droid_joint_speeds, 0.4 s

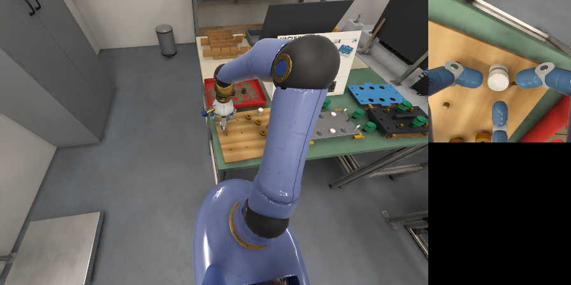R joints 19 26 29 109 -16 49 23, 490 30 40, 0 -1 -100, 100 -9 0, 38, tips 0 -27 132, 23 14 132, -23 14 133. Torso joints 444. Base. Head -9 57. Camera 9 141 635, 53 -8 -84, -15 -99 0

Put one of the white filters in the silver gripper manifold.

[-0.03, 0.06, -0.03, 0.03, -0.04, -0.08, 0.03, 0.73, 0.000, 0.000, 0.000, 0.000, 0.000, 0.000, 0.000, 0.000, 0.000, 0.000, 0.000, 0.000, 0.000, 0.00, 0.00]
